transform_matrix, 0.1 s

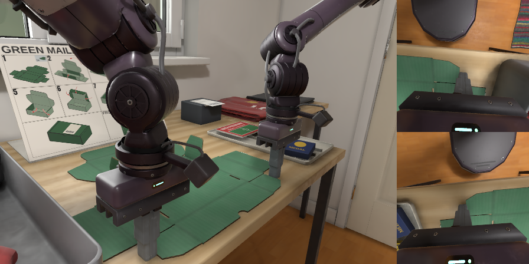R 330 -182 12, 0 -1 -100, 1 100 -1, 0. L 332 170 12, 0 0 -100, 1 100 0, 0. Base. Camera 78 354 276, 64 -70 -30, -73 -68 4
right matrix: -1.000 0.008 0.000 0.330 0.008 1.000 -0.011 -0.182 0.000 -0.011 -1.000 0.012; gripper: 0.000
left matrix: -1.000 0.005 -0.001 0.332 0.005 1.000 0.003 0.170 0.001 0.003 -1.000 0.012; gripper: 0.000
base: 0.000 0.000 0.000

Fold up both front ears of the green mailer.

right matrix: -1.000 0.009 0.001 0.330 0.009 1.000 -0.004 -0.179 -0.001 -0.004 -1.000 0.015
left matrix: -1.000 0.005 -0.001 0.332 0.005 1.000 -0.002 0.168 0.001 -0.002 -1.000 0.015
